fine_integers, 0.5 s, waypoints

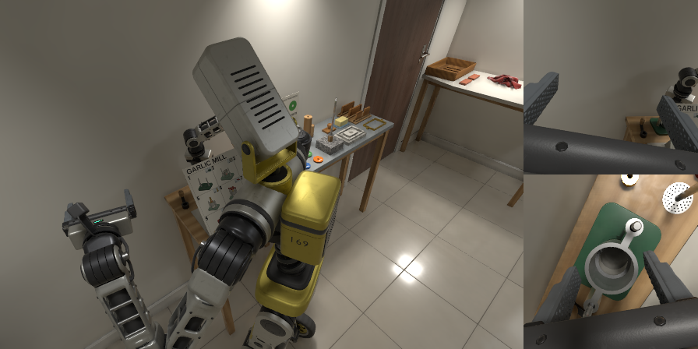R 510 -316 117, 6 -26 -96, -97 -23 0, 70. L 396 219 439, 79 -62 -7, -62 -78 -8, 110. Base. Camera -168 489 898, 33 -70 -63, -91 -41 -3
50962,-31580,11680,23203,-18408,3151,7038,39594,21873,43889,19072,-7475,18312,11000,0,0,0

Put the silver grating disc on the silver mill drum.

50959,-31584,15148,23215,-18387,3051,7038,39586,21879,43890,19074,-7474,18312,11000,0,0,2
